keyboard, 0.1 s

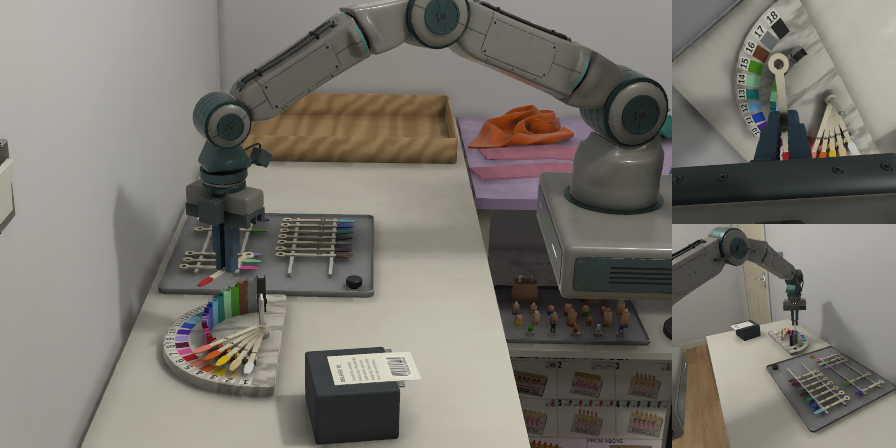R -162 686 1546, 0 100 1, 87 0 -50, 7. Base. Camera 806, 0 37 93, 100 0 0

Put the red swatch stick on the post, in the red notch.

> d2 f4 s21 e7 x7
